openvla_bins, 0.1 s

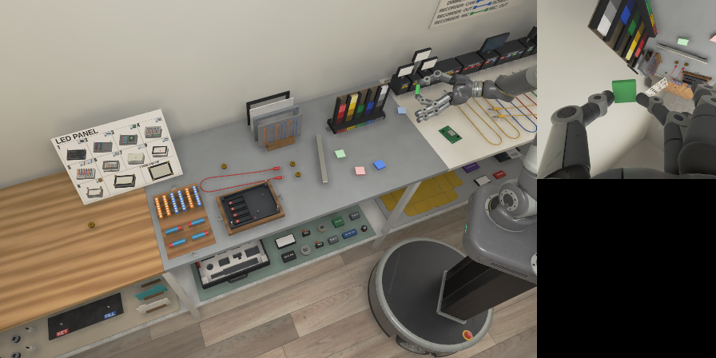R 606 -348 1437, -87 -9 48, -19 97 -17, 36, tips 0 -33 176, 30 110 168, 0 26 178, -30 109 169. Base. Camera 1334, 0 -54 -84

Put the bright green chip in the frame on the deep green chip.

115 128 129 125 127 141 35 128 128 128 128 128 128 128 128 128 128 128 128 128 128 128
